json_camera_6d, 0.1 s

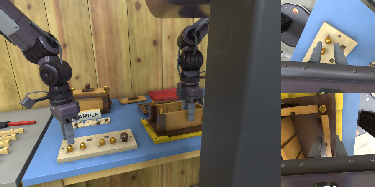R 181 84 669, 4 95 29, 25 28 -93, 28. L -228 140 557, 5 96 29, -66 -19 72, 27. Base. Camera 351, -4 -96 -29
{"right": {"position": [0.181, 0.084, 0.669], "rotation": [0.966, -0.111, 0.232, 0.254, 0.276, -0.927], "gripper": 0.028}, "left": {"position": [-0.228, 0.140, 0.557], "rotation": [-0.746, 0.228, -0.625, -0.664, -0.189, 0.724], "gripper": 0.027}, "base": [0.000, 0.000, 0.000]}

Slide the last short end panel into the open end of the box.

{"right": {"position": [0.181, 0.080, 0.668], "rotation": [0.967, -0.111, 0.231, 0.253, 0.276, -0.927], "gripper": 0.028}, "left": {"position": [-0.228, 0.140, 0.557], "rotation": [-0.746, 0.228, -0.625, -0.664, -0.189, 0.723], "gripper": 0.027}, "base": [0.000, 0.000, 0.000]}
